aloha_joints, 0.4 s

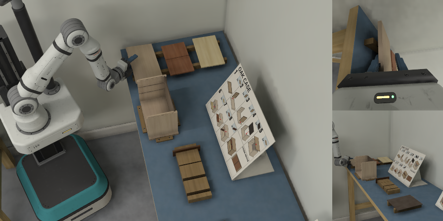R joints -85 43 130 -30 -73 -78, 8 582 60, -39 90 -19, 7 23 97, 43. Torso joints 449. Base. Camera 1408 -20 1680, -52 28 -81, 53 85 -4
[-1.475, 0.754, 2.269, -0.524, -1.279, -1.355, 0.39, 0.449, 0.000, 0.000, 0.000]

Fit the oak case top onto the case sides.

[-1.476, 0.755, 2.270, -0.522, -1.280, -1.360, 0.00, 0.449, 0.000, 0.000, 0.000]
